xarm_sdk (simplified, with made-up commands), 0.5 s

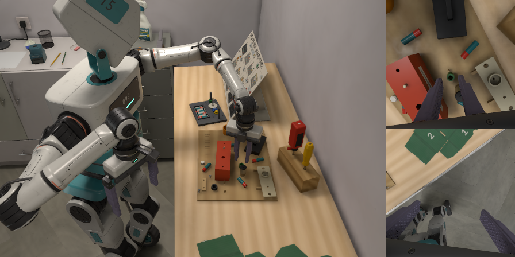R 330 -310 301, 0 0 -100, -36 -93 0, 128. L 528 169 62, 0 0 -100, 100 -6 0, 33. Base. Camera 722 -875 1094, -27 72 -64, 94 34 -3
right.set_servo_cartesian([329.8, -310.1, 301.3, -180.0, -0.1, -21.2])
right.set_gripper_position(850)
left.set_servo_cartesian([528.1, 169.1, 61.7, -179.9, 0.1, 86.8])
left.set_gripper_position(218)
base.move(0.0, 0.0, 0.0)

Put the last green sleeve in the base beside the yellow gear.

left.set_servo_cartesian([528.1, 169.2, 25.2, -180.1, 0.1, 86.8])
base.move(0.0, 0.1, 0.0)
